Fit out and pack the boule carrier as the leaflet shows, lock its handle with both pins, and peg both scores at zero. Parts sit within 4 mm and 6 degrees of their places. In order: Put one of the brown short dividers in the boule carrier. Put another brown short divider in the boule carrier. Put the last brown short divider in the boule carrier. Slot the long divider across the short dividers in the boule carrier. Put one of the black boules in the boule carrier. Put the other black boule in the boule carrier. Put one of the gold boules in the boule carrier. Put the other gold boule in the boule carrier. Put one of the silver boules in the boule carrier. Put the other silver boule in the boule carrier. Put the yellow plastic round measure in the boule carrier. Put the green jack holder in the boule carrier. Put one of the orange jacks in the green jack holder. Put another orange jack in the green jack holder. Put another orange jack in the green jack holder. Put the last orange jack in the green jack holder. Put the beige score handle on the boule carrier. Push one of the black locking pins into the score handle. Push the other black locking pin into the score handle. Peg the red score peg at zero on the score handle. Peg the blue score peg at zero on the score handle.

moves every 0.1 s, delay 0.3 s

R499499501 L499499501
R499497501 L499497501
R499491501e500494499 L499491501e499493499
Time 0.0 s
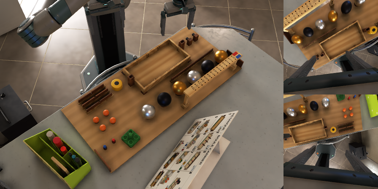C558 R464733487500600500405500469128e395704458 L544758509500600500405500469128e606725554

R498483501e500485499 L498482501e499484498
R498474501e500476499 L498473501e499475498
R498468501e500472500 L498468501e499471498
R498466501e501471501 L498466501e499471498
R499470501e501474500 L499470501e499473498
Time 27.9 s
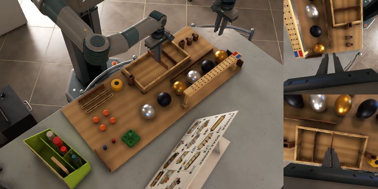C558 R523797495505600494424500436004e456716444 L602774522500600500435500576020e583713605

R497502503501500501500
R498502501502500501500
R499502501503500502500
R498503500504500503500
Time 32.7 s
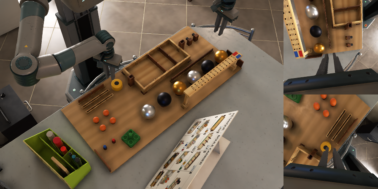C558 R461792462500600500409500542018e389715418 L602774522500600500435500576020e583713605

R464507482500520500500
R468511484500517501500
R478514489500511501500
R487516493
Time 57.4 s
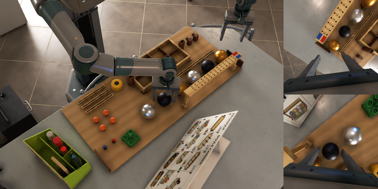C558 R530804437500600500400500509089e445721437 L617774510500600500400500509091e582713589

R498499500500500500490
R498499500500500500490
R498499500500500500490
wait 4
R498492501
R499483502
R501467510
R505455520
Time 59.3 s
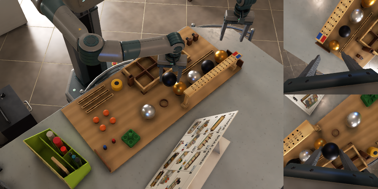C558 R538787461500600500400500509072e455710444 L617774510500600500400500509091e582712589

R519495564e533501536
R519495563e531500537
R518499561
R515504555
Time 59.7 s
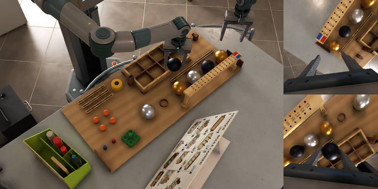C558 R544786480500600500400500509072e463710451 L617774510500600500400500509091e582712589

R510509540
R505512522
R501510508
R499506502
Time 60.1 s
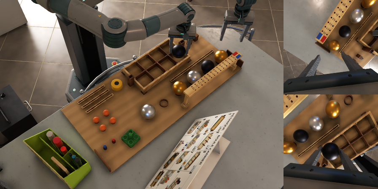C558 R551787504500600500400500509072e476712467 L617774510500600500400500509091e582712589

hold
R498499501
hold
hold
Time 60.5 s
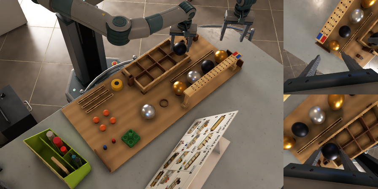C558 R552792507500600500400500509072e477714468 L617774510500600500400500509091e582712588

R498497500
hold
hold
hold
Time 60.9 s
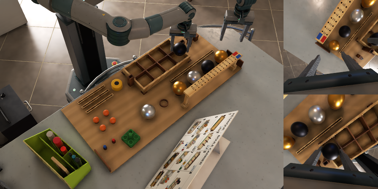C558 R552792507500600500400500509072e477714468 L617774510500600500400500509091e582712589

R497501500499499500500
R497506500
R497512500
R498514500
R498515500
R498514500
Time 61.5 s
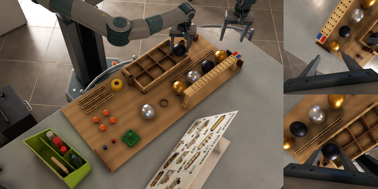C558 R552795507500600500400500508072e477716469 L617774510500600500400500509091e582712588

R498510500
R498506500500500499500
hold
hold
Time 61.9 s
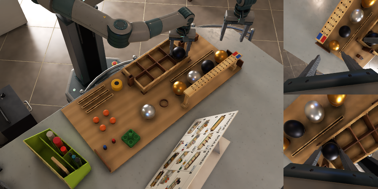C558 R552801507500600499400500508072e477719469 L617774510500600500400500509091e582712588

hold
R498499501500500500514
R498499501500500500507
hold
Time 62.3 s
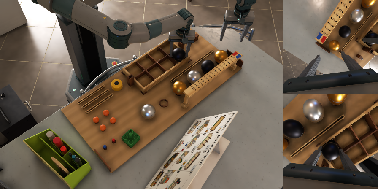C558 R552802507500600499400500508072e476720469 L617774510500600500400500509091e582712588

hold
hold
hold
R498498500
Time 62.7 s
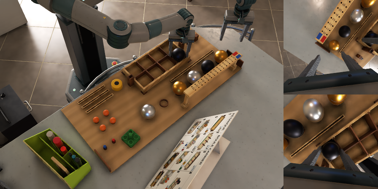C558 R552802507500600499400500508079e476720469 L617774510500600500400500509091e582712588

R498492500
R499485500
R499477500
R497472498 L497498500
R491472487 L494495497
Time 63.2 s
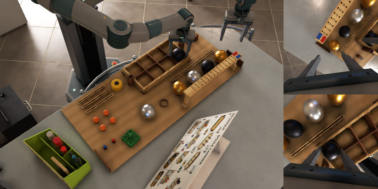C558 R552800507500600499400500508079e476719469 L617774510500600500400500509091e582713588

R484476474 L489491492
R477480460 L477489482
R472484451500500500500 L465489472
R470486447 L456491465
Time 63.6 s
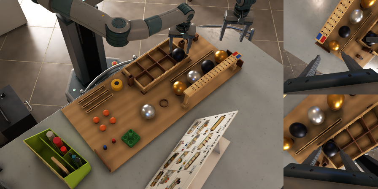C558 R550791503500600499400501508079e474713465 L615773509500600500400500508091e582712588

R469487446500500500511 L452494462
R469487447 L453506463e492505467
R469487447 L457520467e491511470
R469487446 L468535476e492519477
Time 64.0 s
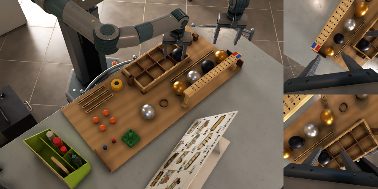C558 R541786485501600499400501508084e463710450 L602770498501600500400501508091e581712580

R470487446 L479543485e493524484
R469487446 L489540493e495522491
R470486447 L495529498e497514495
R469487447 L498516500e498508496
